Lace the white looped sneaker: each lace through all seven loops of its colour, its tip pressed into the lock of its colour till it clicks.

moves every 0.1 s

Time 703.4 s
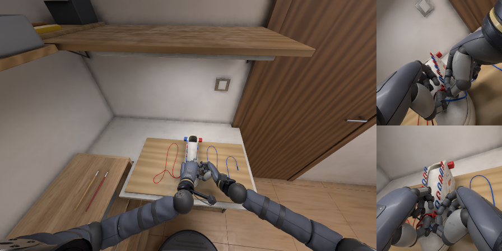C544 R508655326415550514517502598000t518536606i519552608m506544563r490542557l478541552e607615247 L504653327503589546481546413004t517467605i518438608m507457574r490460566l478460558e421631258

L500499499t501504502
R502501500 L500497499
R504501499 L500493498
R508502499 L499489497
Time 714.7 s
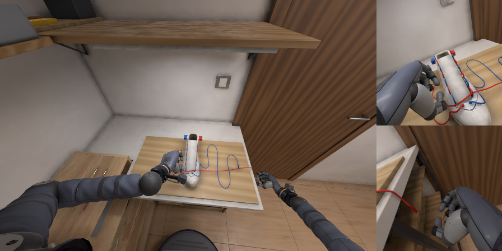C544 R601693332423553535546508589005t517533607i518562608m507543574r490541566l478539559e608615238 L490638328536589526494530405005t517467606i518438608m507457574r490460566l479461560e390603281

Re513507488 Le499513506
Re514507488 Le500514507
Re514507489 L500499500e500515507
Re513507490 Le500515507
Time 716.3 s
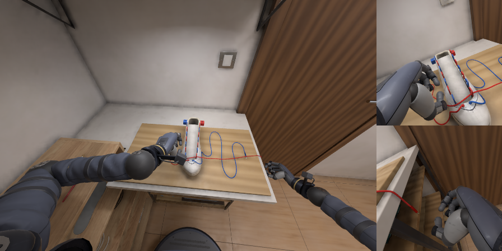C544 R601662332423553535546508589005t517533607i518562608m507543574r490541566l478539559e626594227 L490608328536589526494530405005t517467606i518438608m507457574r490460566l479461560e392593292

hold
hold
hold
R499501500501499503500
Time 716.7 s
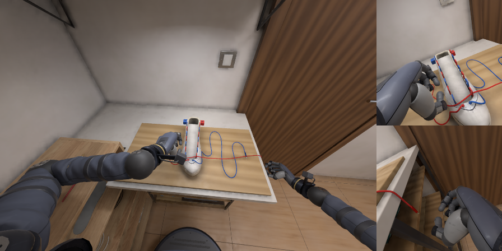C544 R601662332422553535545508589005t517533607i518562608m507543574r490541566l478539559e626593227 L490608328537589526494530405005t517467606i518438608m507457574r490460566l479461560e392593292

R499500501502499506500
R498500501504498510500
R497500502505497513500
R496500503506496515500
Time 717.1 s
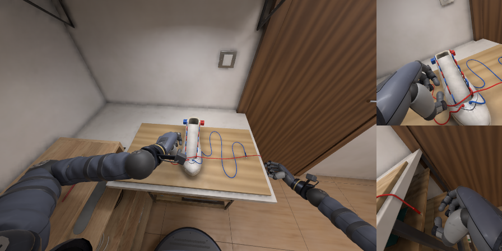C544 R600662333414537534541510591005t517533607i518562608m507543574r490541566l478539559e623599228 L490608328536589526494530405005t517467606i518438608m507457574r490460566l479461560e392593292

R496500503506496516500
R496500503506497517500
R496500503506497517500
R495500503506496516500
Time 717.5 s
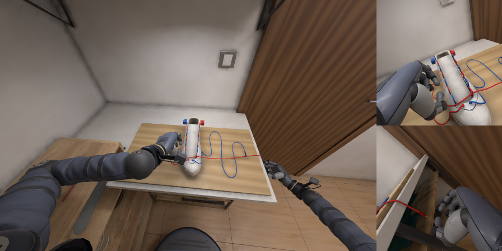C544 R598661334406512532533511594005t517533607i518562608m507543574r490541566l478539559e616608234 L490608328536589526494530405005t517467606i518438608m507457574r490460566l479461560e392593292

R495500503506496516500
R495500503506496516500
R495500503506497515500
R496500502505498512500
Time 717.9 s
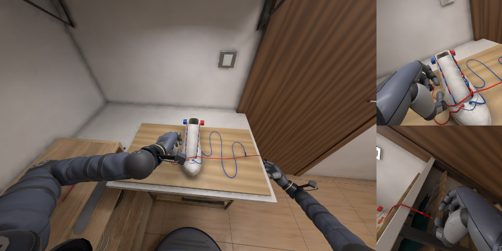C544 R596660335405488527526509596005t517533607i518562608m507543574r490541566l478539559e608615245 L490608328536589526494530405005t517467606i518438608m507457574r490460566l479461560e392593292

R497500501503498508500
hold
hold
R500500500
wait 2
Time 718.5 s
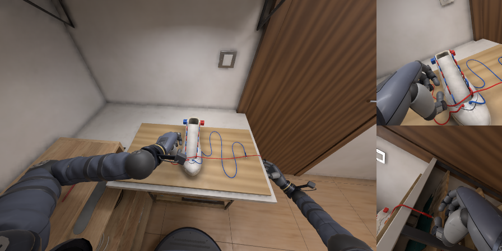C544 R595659336405483526524509597005t517533607i518562608m507543574r490541566l478539559e605616250 L490608328536589526494530405005t517467606i518438608m507457574r490460566l479461560e392593292

R498500501500500501500
R496499501501500501500
R493499502501500502500
R492499502501500502500
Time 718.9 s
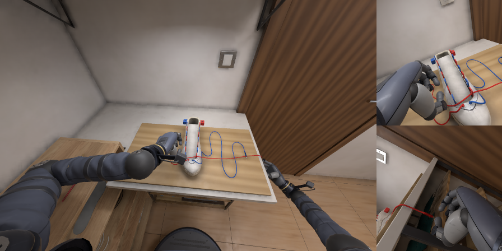C544 R594659336405481525524508597005t517533607i518562608m507543574r490541566l478539559e604617250 L490608328536589526494530405005t517467606i518438608m507457574r490460566l479461560e392593292

R491499503501500502500
R492499503501500502500
R491500503
R491499502501500502500
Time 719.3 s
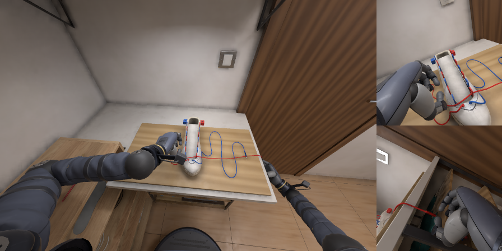C544 R590659337406478525524508597005t517533607i518562608m507543574r490541566l478539559e602618250 L490608328536589526494530405005t517467606i518438608m507457574r490460566l479461560e392593292

R493499502
R495500501500500501500
R497500501
hold
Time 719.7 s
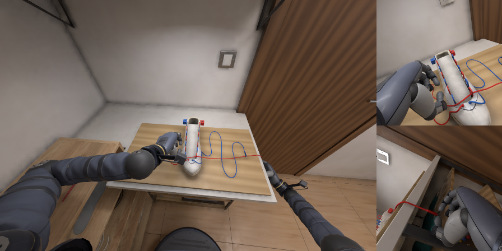C544 R588658338406476525524508597005t518533606i518562608m507543574r490541566l478539559e601618250 L490608328536589526494530405005t517467606i518438608m507457574r490460566l479461560e392593292

hold
R498500501500497499500
R498500500500494498500
R499500500499493497500
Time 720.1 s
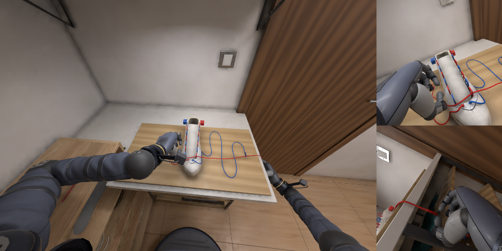C544 R588658338405478521519507598005t518533606i518562608m507543574r490541566l478539559e601618253 L490608328536589526494530405005t517467606i518438608m507457574r490460566l479461560e392593292

R500500500498492497500
R500499501499493497500
R499499501500495498500
R500500500500497499500
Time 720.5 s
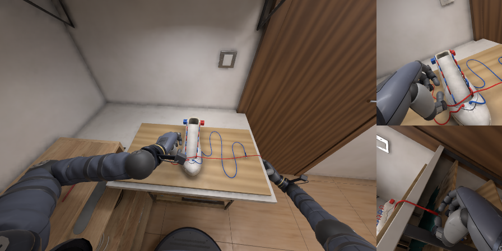C544 R588658338402481512510508599005t518533606i518562608m507543574r490541566l478539559e601615258 L490608328536589526494530405005t517467606i518438608m507457574r490460566l479461560e392593292

R500500500
hold
hold
Rt500504500i500496500
